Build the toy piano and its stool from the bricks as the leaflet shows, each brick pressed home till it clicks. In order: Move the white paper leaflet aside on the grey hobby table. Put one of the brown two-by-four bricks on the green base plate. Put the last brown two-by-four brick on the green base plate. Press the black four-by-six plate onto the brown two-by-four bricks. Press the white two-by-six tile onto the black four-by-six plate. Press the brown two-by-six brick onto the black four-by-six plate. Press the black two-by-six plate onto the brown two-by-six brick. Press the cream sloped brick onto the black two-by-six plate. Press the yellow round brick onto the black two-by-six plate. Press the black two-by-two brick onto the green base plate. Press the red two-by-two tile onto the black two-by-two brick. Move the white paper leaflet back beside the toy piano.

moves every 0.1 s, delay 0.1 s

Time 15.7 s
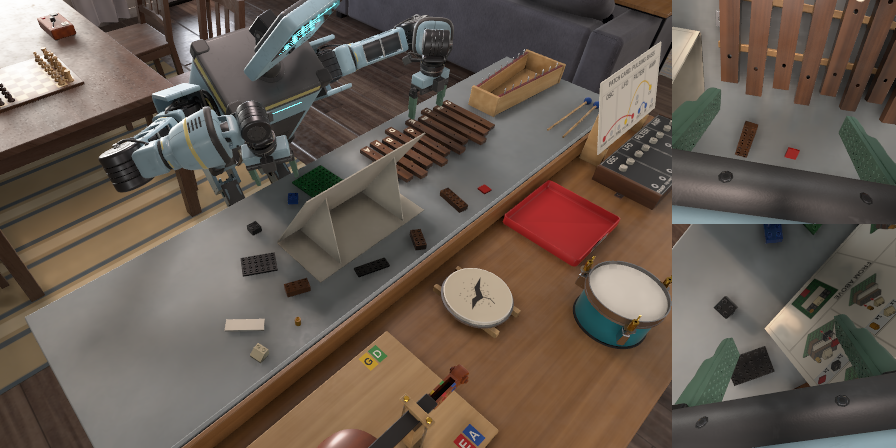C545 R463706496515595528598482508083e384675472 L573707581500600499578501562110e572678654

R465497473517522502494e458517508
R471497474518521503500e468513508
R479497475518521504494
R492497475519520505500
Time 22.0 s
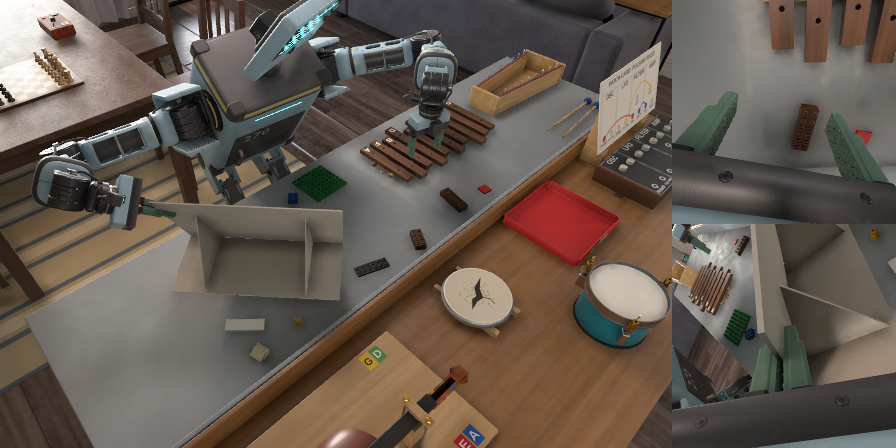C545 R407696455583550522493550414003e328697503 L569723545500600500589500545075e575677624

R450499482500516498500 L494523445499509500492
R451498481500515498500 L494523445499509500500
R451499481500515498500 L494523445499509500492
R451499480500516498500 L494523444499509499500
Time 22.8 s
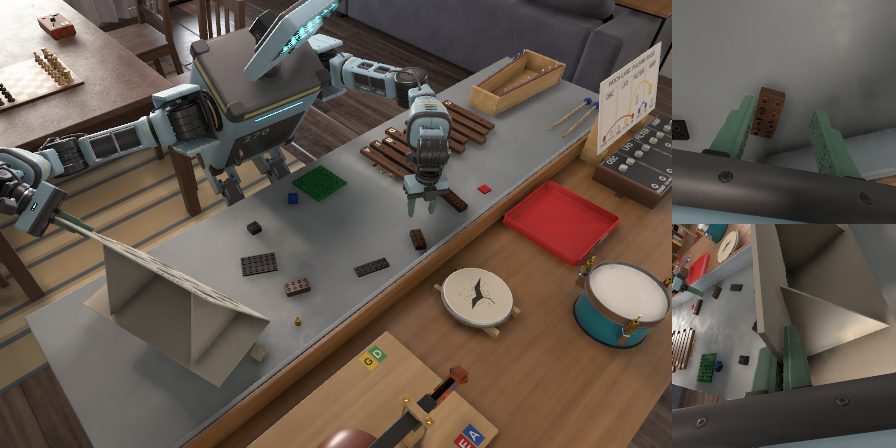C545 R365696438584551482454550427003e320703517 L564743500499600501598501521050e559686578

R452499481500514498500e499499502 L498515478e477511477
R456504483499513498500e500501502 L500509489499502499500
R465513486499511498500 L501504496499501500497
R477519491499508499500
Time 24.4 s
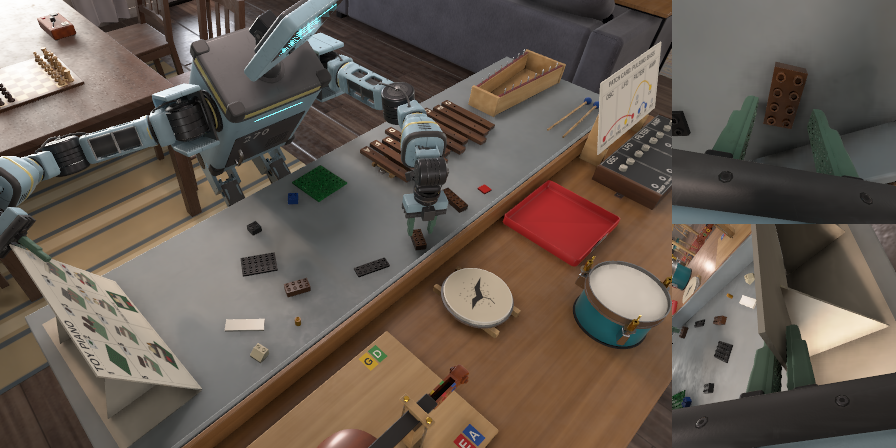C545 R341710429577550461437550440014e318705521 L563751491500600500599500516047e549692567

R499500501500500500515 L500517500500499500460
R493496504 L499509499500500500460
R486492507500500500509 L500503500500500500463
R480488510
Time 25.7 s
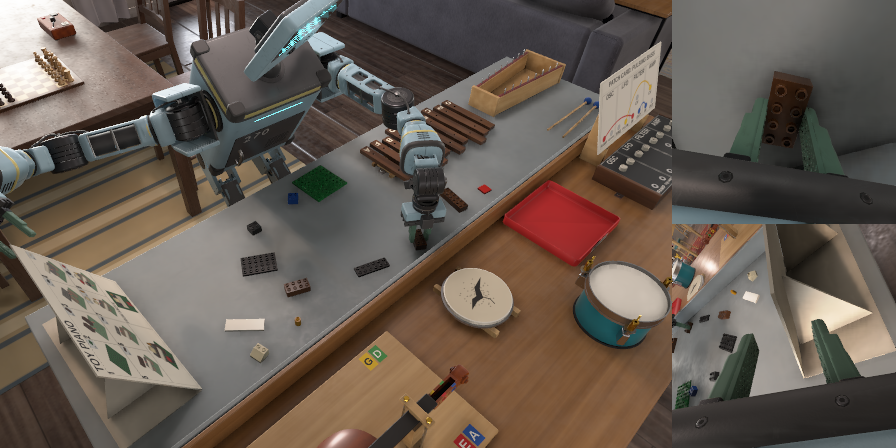C545 R329703435577550460437550440050e318703521 L563757491500600500598500517031e549696567

R507509538496496508500 L484483518500496500500e520483521
R508510542496495509500e492514538 L476493526500494500500
R510511544496494511500e495516539 L471498531500492500500
R513513550496493512500e497516544 L466499536500491500500
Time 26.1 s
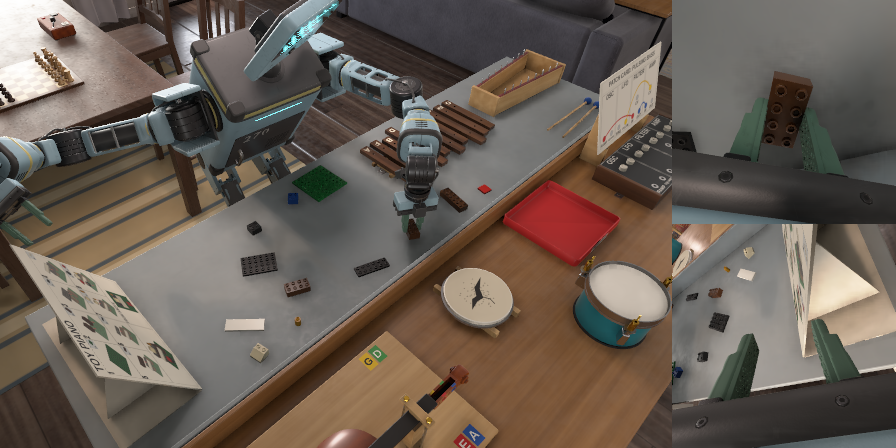C545 R333706449574556462436539434050e314708536 L556752498501600500597499523031e557690575

R517515554496492513500e499515544 L463500540501490501500
R528517549496490515500e502515540 L461499542501489501500
R541519538495488517500e503511529 L459499544501488500500
R551519517496488516500e501503510 L459498543500489500500
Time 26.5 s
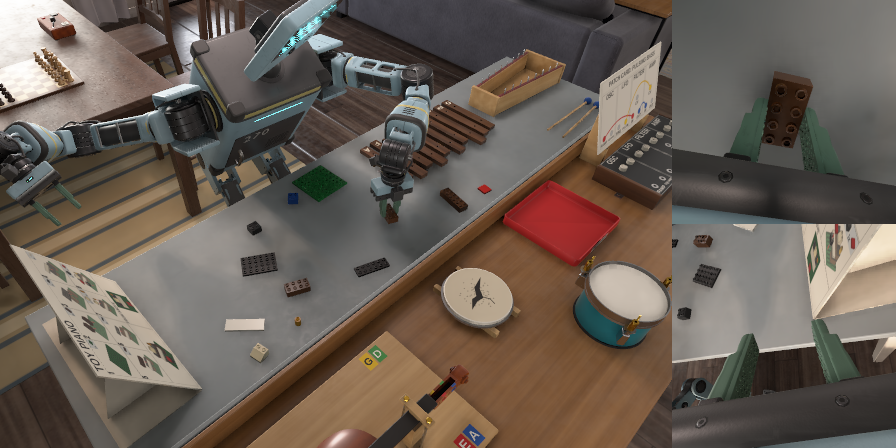C545 R341713471565568466438522425050e314715554 L541752515500600500593500537031e565687587

R557518500497488515500e498496490 L459500543500489501500
R559516490497488513500e497491475 L459500543500489501500
R559515487497489512500e498486465 L458499543501489500500
R560514486498489512500e499482456 L458499543501489500500
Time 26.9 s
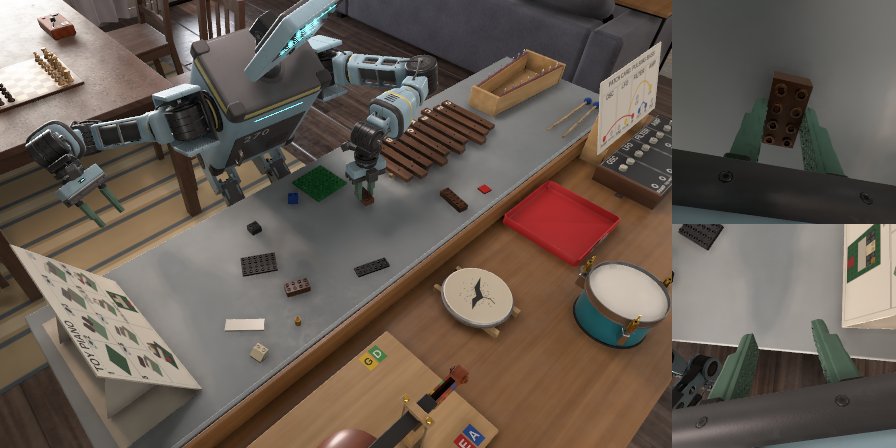C545 R364720473554579472449504414050e314714552 L523751533500600500586500552031e569683594

R560514486498489512500e503479448 L459500543500489500500
R560514486498489512500e509478441 L461499541500489501500
R559514486498488511500e516476437 L465500536500490501500
R559514486499488511500e524477433 L475505525500493500500
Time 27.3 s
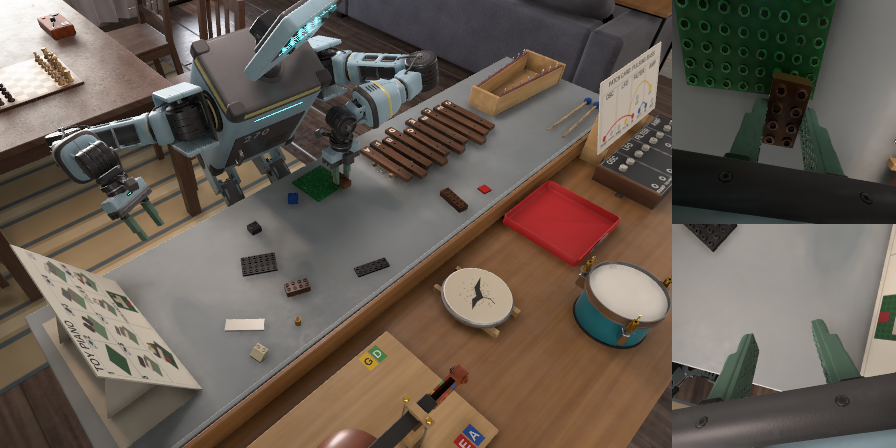C545 R390726468543588478465494407050e315706530 L505750552500600500576500565031e568680594

R560514486500488511497 L486508514
R560514487500488511497 L494506505501499501500
R559514487500487510500
R559513487500487510500e556488443 L500500500
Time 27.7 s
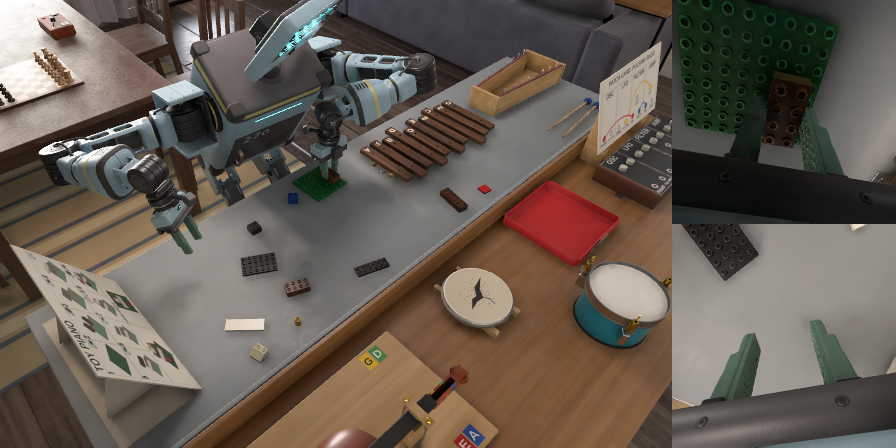C545 R415733462531594484484489402047e330697501 L498753559500600500572500570031e566681590

R560513487501487510500e563487449
R560514487501487510500e566489457
R559514488502487510500e570492464
R559513488502487509500
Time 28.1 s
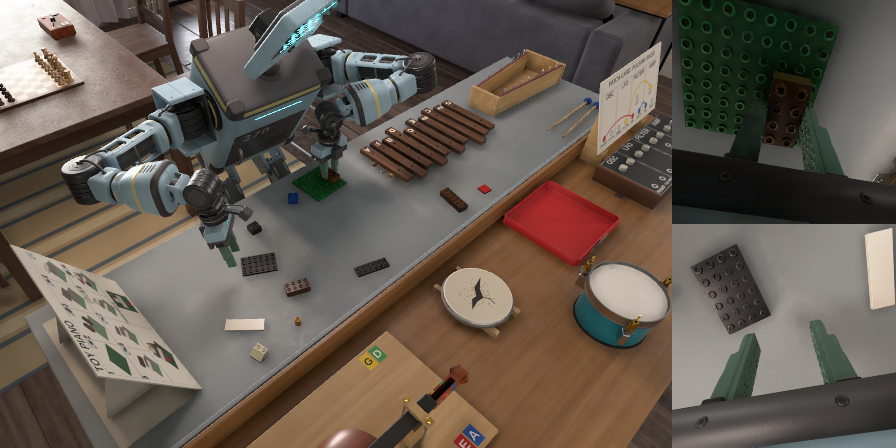C545 R441739456518598491505490401047e356692479 L498753559500600501572500570031e566680590

R559512487502487509500
R557512488503487508500
R552513489503488508500
R537512492502491505500
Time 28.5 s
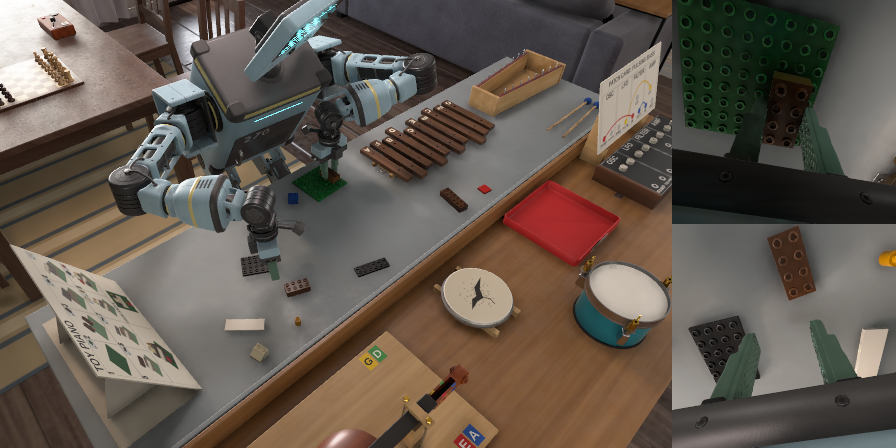C545 R466745451505600497525496403047e388691469 L498753559500600500572500570031e566681590

R522512495501494503500
R508507497
hold
hold
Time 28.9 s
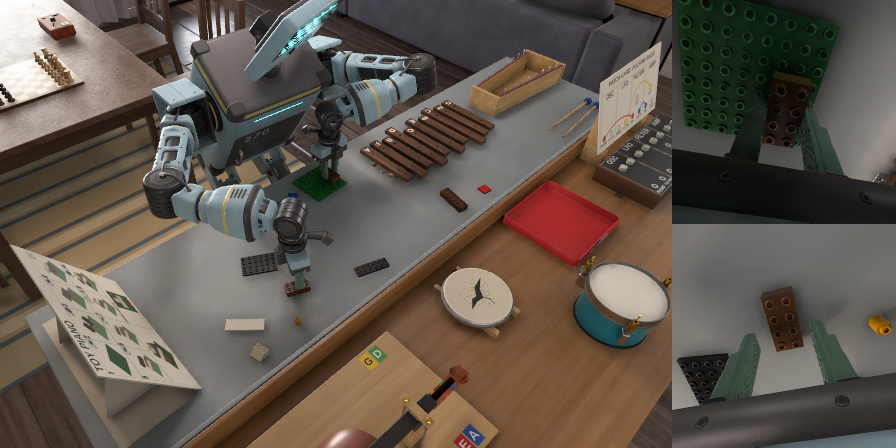C545 R477749448499600500534500406047e403692469 L498753559500600500572500570031e566681591

hold
L500501499
L500502498500499500500
L500503497
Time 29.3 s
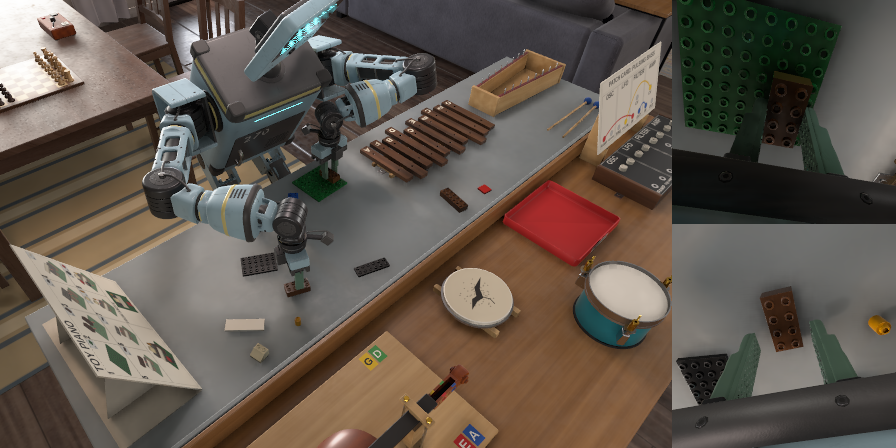C545 R477749448500600499534500406047e403692469 L498753559500600500572500570031e566681590

L501503498
L501503499
L502504499
L501506499
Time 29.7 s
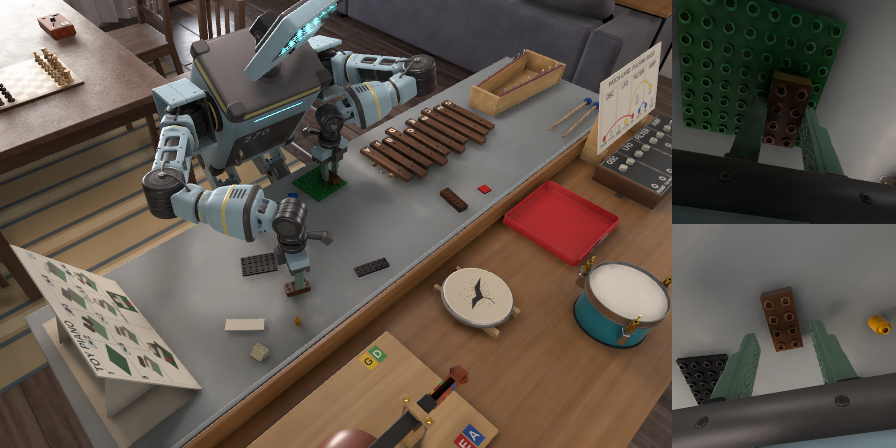C545 R477749448500600499534500406047e403692469 L498754558500600500571500570031e566682590

L501510500
L501514500
L501516500
hold
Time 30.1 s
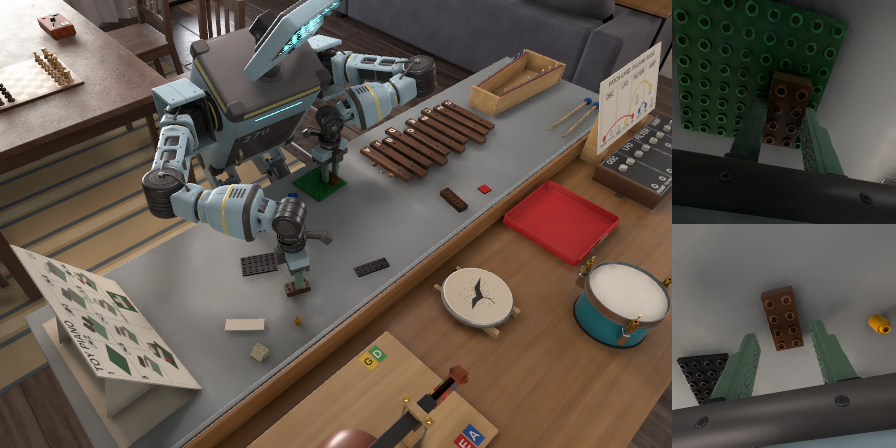C545 R476749448500600499534499406047e403692469 L498755558500600500571500570031e566683590

L501515500
hold
hold
R502512499501500500500
R502522499 L501514500
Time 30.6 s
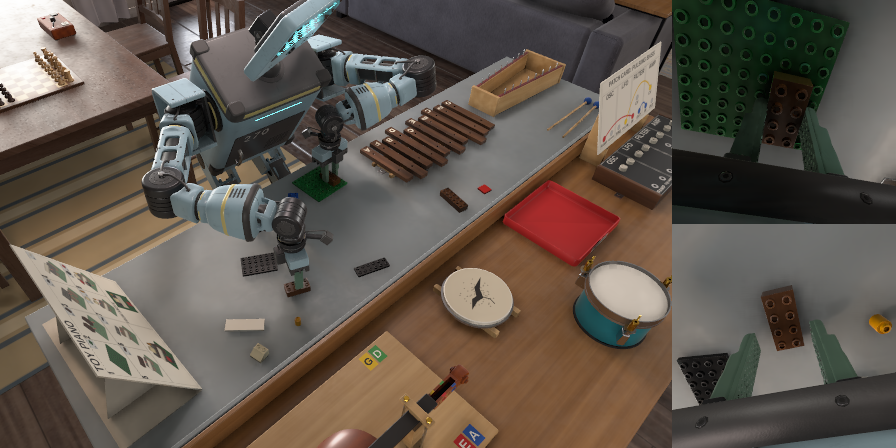C545 R476749448500600499534499406047e403692469 L498755558500600500571500570031e566683590

R501523499 L500508500
R501517499 L500502500
R500509500 L500501500
R500503500500501500500
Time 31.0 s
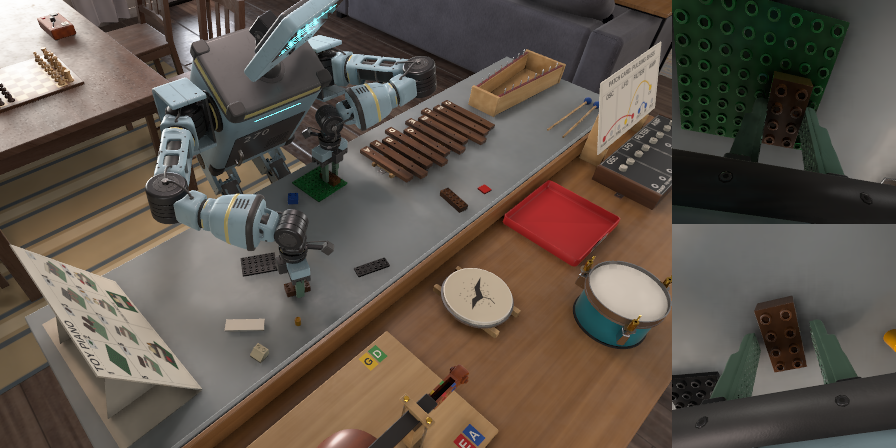C545 R477758448500600500534500406047e403697469 L498755558500600500571500570031e566683590

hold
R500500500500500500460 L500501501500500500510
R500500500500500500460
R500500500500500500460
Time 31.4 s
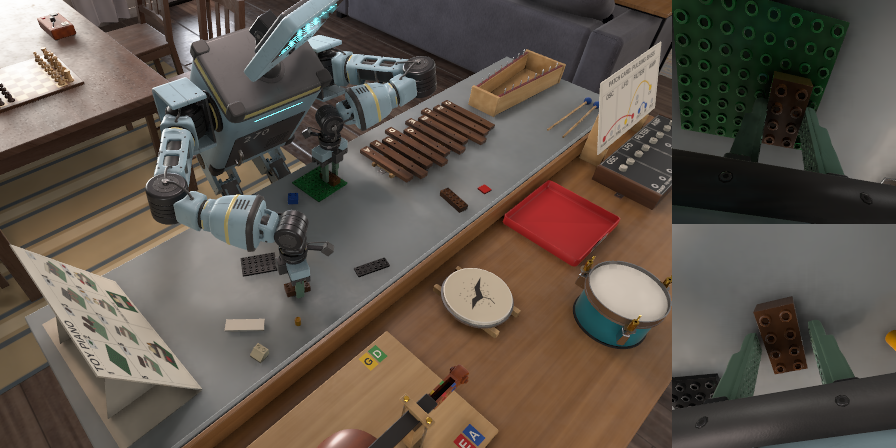C545 R477758448500600500534500406037e403697469 L498755558500600500571500570037e566683590

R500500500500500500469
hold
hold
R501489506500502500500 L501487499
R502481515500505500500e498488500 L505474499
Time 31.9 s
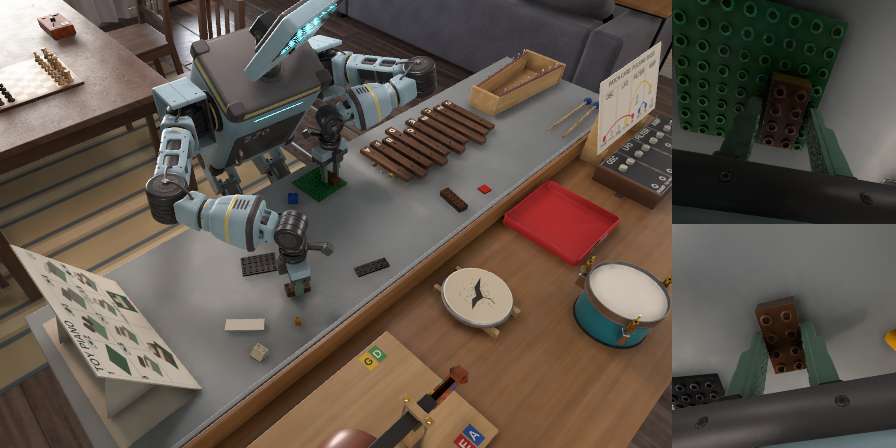C545 R477758448500600500533500406030e403697469 L498755558500600500571500570041e566683590

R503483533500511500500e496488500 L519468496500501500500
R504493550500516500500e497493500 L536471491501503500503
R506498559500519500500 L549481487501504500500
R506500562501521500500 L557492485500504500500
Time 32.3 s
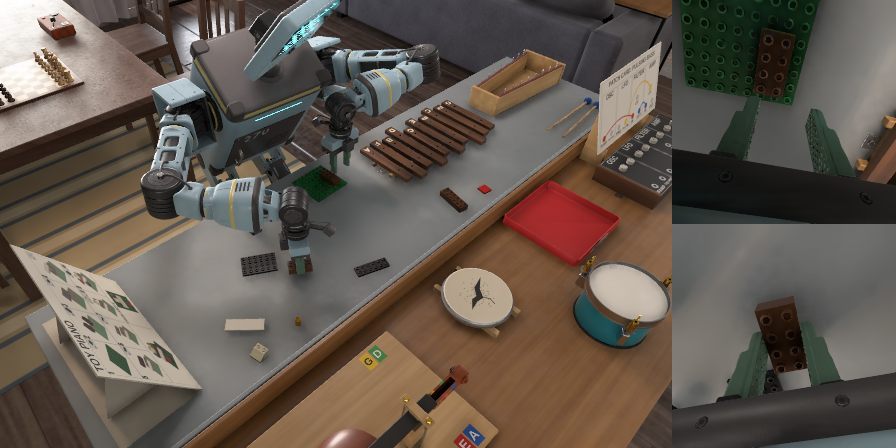C545 R478752464500600499516499401031e402693469 L509743555500600500573500568044e569677599

R506500563501522500500 L560497485500504500500
R506499562501521500500 L559498485500504500500e508506527
R507499562501521500500 L559498484500505499500e505503520
R507499562501521500500 L559498484500505499500e503503513
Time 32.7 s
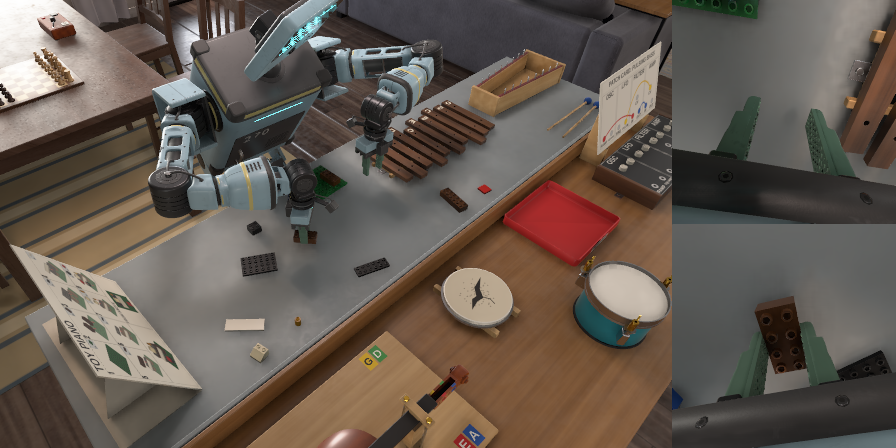C545 R481752491500600500485500401030e406692470 L535741549499600500577501564044e575681613

R506499562501521500500 L560498484500504499500
R506499562501521500500 L560498484500504500503
R506500561501521500500e538494512 L559498484500505500500
R506500561501521500500 L559497484499505499500
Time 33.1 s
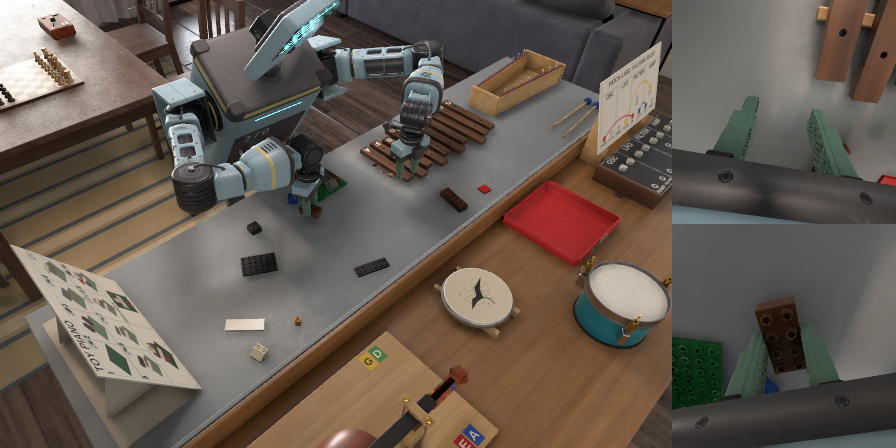C545 R484751518501600500455500411030e419691472 L561740542499600501581500559047e576683618

R506499560501521500500 L559497483499504499500e498501488
R505500555501519500500 L557499483500504499500e496499483
R503504540501514500500 L553508484500504499500
R502508522501508500500 L544517487499504499500
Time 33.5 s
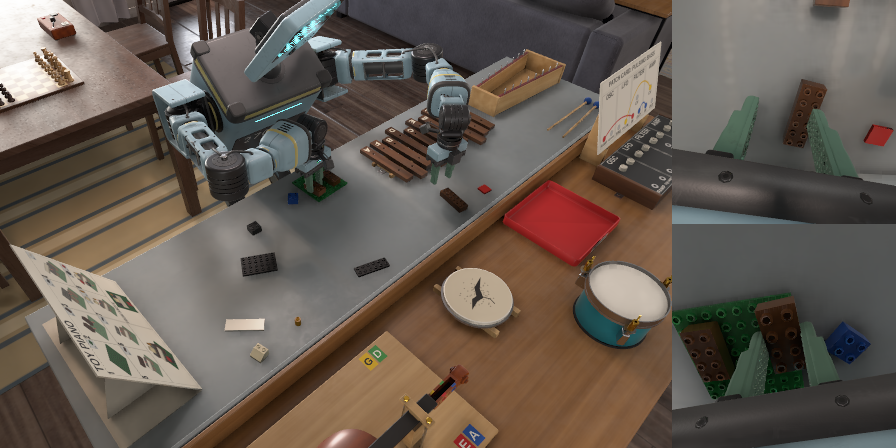C545 R486752542500600500432500427030e437689480 L586740536499600500585500553047e575684613

R502506509 L526521491
R501503503500501500500 L510522496
L501514498
hold
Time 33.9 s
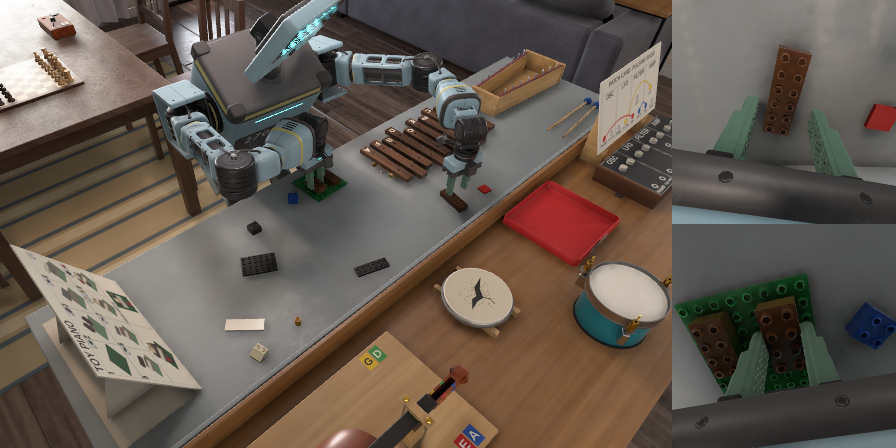C545 R487753546501600500428501430030e442690483 L596748534500600500586500551047e574689608

hold
L499500499
hold
hold
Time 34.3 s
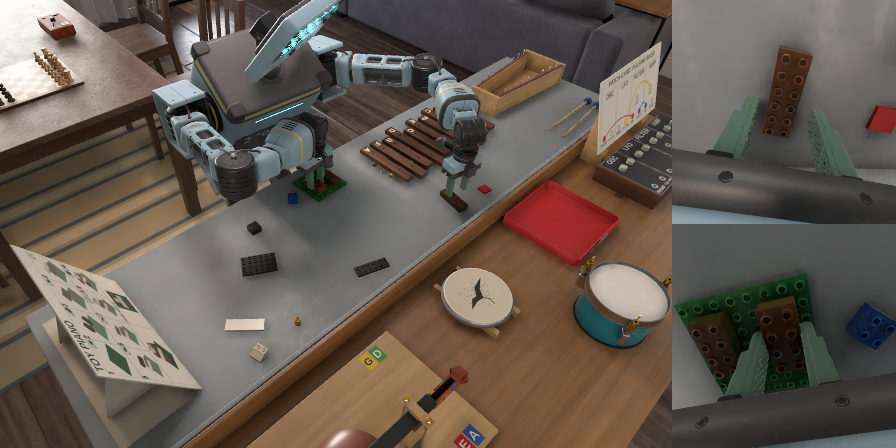C545 R487753546501600500429500430030e442690483 L595749533500600500586500551047e575689608

hold
R500502500
R500504501
R499504502
R499504502
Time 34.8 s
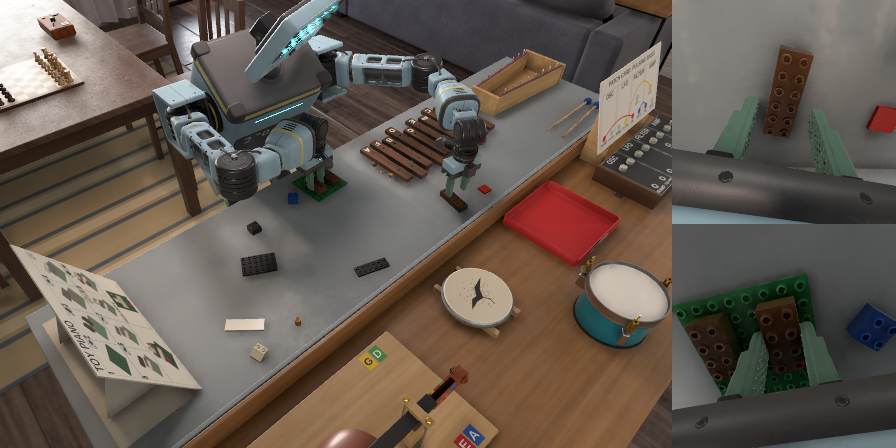C545 R487755546500600500428500430030e442691483 L595749533500600500586500551047e575689608

R499504502
R499504501
R499506501
R500510501
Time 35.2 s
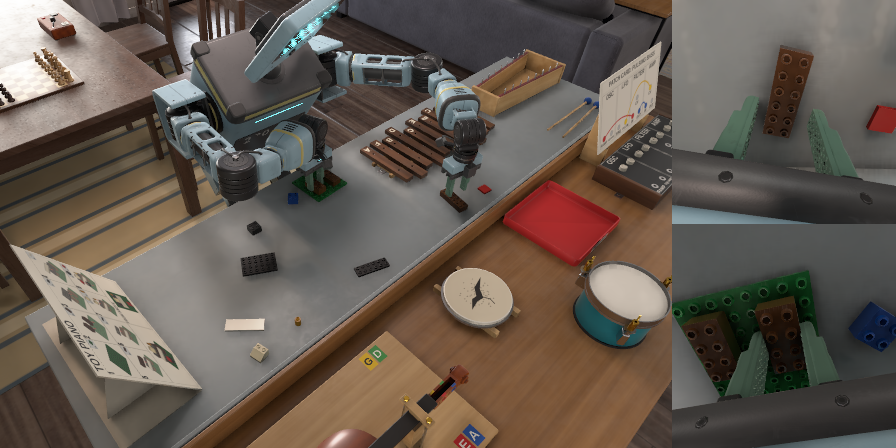C545 R486756547501600500429501430030e443692484 L595748533500600500586500551047e575689608

R500514501
R500516501
hold
R499515500
hold
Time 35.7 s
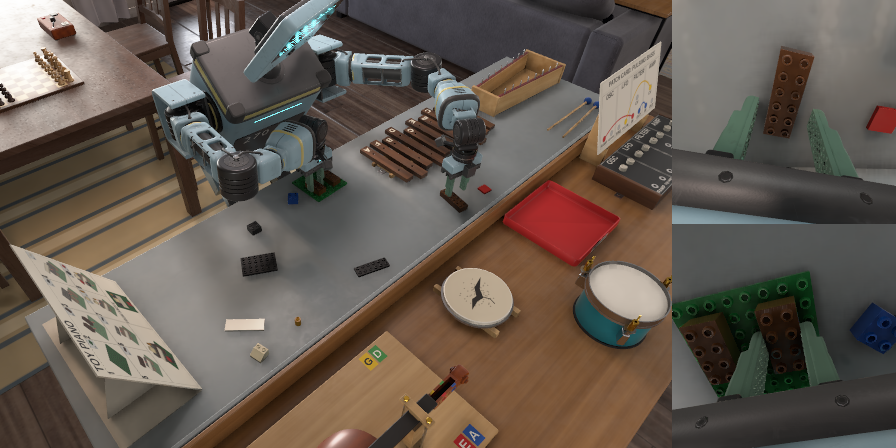C545 R486756547501600499429500430030e443692484 L595748533500600500586500551047e575689607

hold
R500508500
R500502500501500501510
R500501500
R500499500
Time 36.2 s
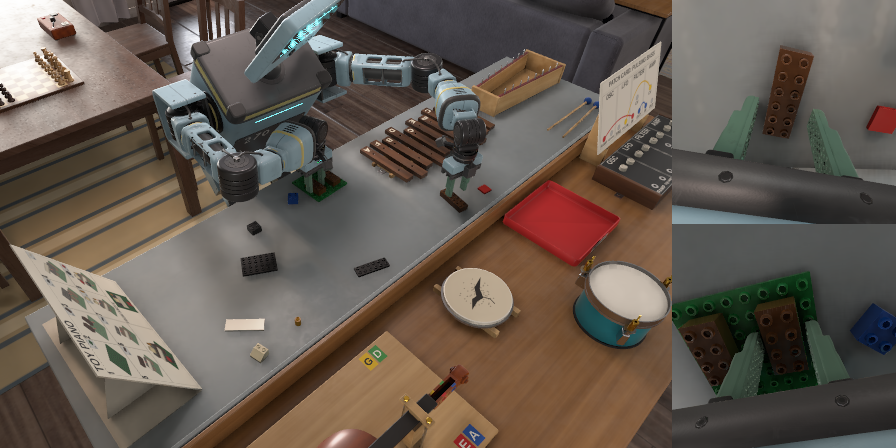C545 R486757547500600500429500430040e443692484 L595749533500600500586500551047e575689608

hold
R500497499
R499487497500499500500
R496476492500497500507e489483494
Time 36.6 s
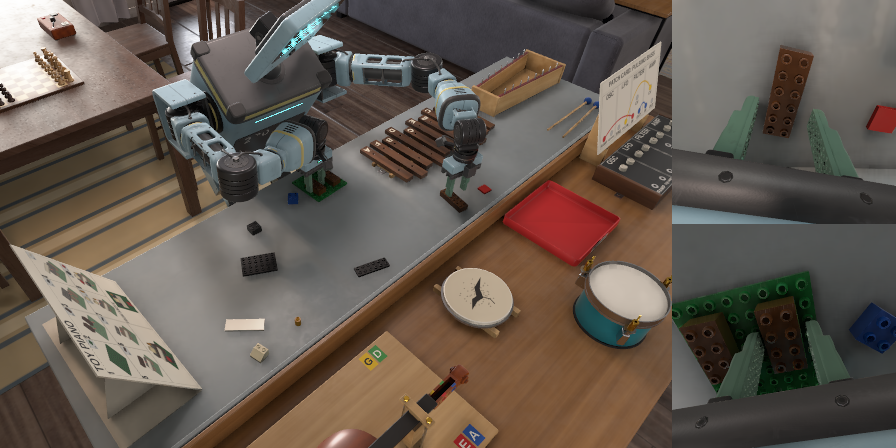C545 R486756547500600500429500430040e443692484 L595748533500600500586500551047e575689608

R487477474500490500500
R479486456499484500512
R474494445499480500500
R472498442500478500506
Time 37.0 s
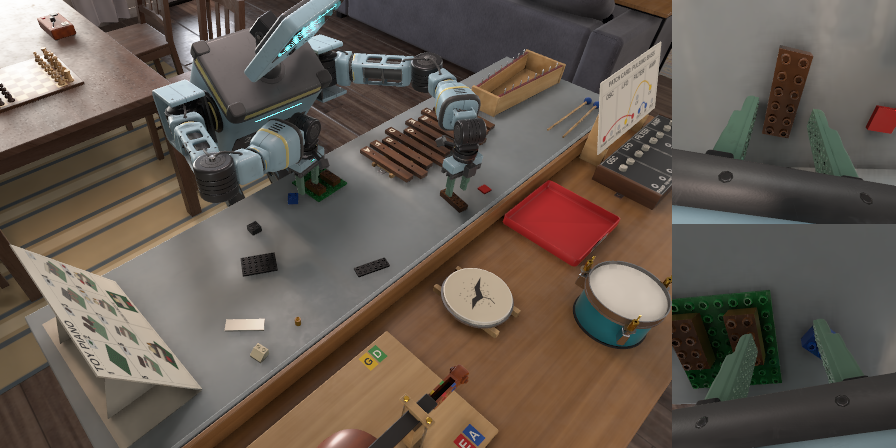C545 R480748533500600500442500419053e432687478 L595749533500600500586500551047e575689608

R472500443500478500500e437502483
R473500442499478500507
R473500442499478501500
R472501442499478501506
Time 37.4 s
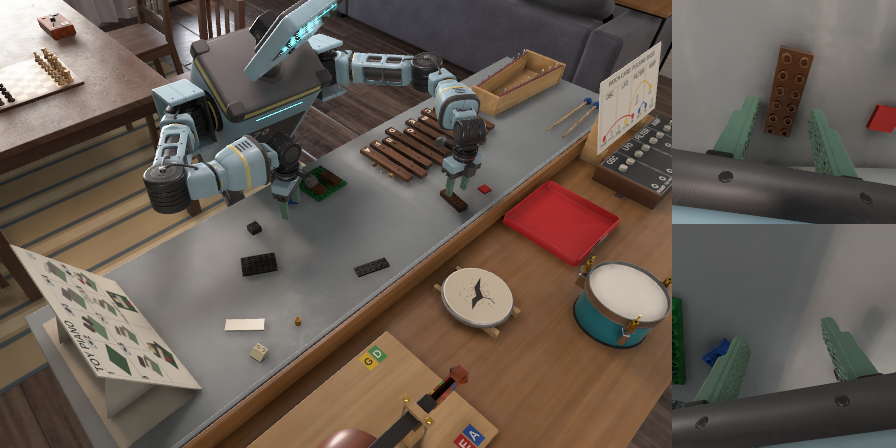C545 R468747508501600500471501404066e404689470 L595748533500600499586500551047e574689608

R473500442499477500500
R473500442499477500505e456501505
R473500445499479501500
R475500449499480501500
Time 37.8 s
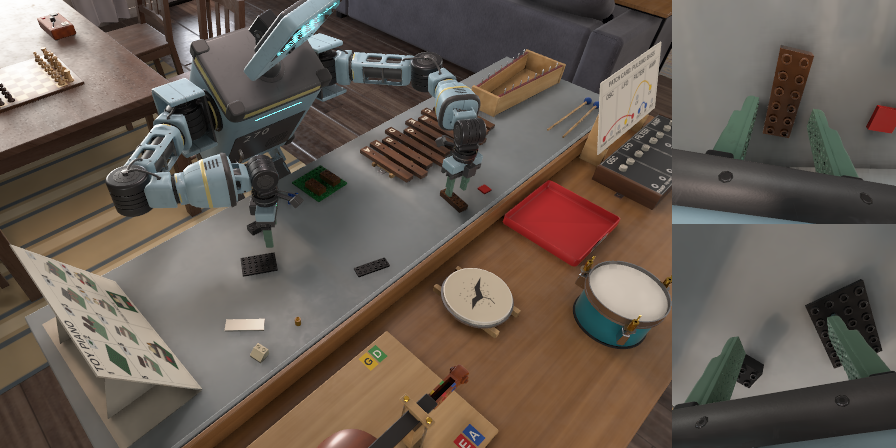C545 R456747483500600500503500400077e382691470 L595748533500600499586500551047e574688608

R482504462500485500500
R489506476499491500500
R495505489499496500500
R499502498500498500503
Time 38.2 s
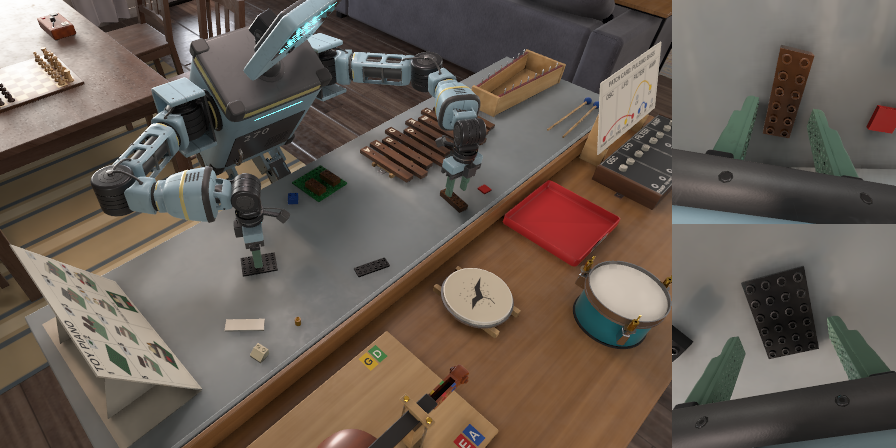C545 R449749469500600500522500402077e372693472 L595749533500600500586500551047e574688607

hold
hold
hold
hold
R501508501
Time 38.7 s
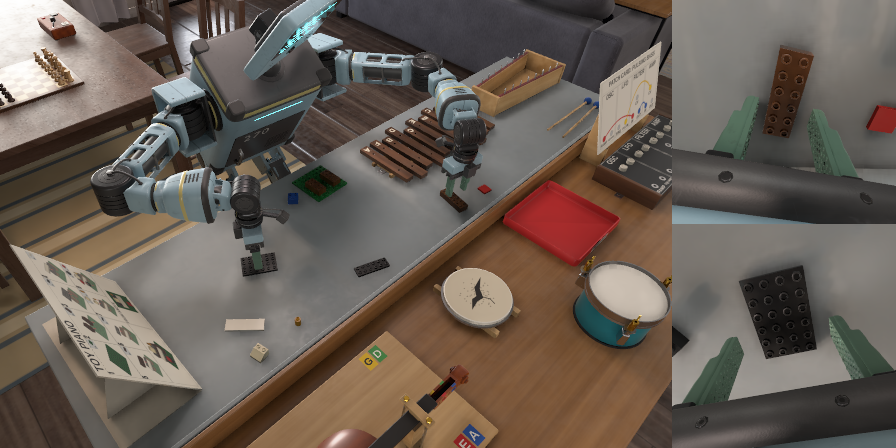C545 R449749469500600500523500403080e372693472 L595749533500600500586500551047e574688607

R501516502
R500520502500501500500
R500519500
R500516500
